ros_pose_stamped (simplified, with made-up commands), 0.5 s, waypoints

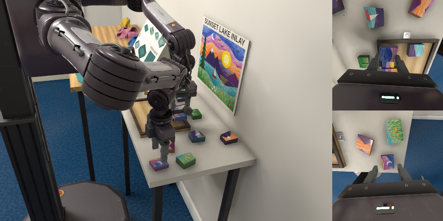R 316 -300 861, 0 1 -100, 11 -99 -1, 57. L 464 -100 871, 0 0 -100, -99 11 0, 45. Base. Camera 91 -945 1445, 30 79 -53, 94 -33 4
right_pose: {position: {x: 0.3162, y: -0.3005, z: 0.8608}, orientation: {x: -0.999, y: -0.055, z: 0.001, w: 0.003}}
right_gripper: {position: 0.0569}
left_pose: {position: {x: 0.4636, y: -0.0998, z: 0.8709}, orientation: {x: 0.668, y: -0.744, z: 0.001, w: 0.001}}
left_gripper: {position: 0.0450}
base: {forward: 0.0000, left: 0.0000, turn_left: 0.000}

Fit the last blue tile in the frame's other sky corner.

right_pose: {position: {x: 0.3161, y: -0.3005, z: 0.8422}, orientation: {x: -0.998, y: -0.059, z: 0.001, w: -0.001}}
left_pose: {position: {x: 0.4636, y: -0.0991, z: 0.8558}, orientation: {x: 0.665, y: -0.747, z: 0.000, w: 0.000}}
left_gripper: {position: 0.0351}
base: {forward: 0.0001, left: -0.0001, turn_left: 0.000}
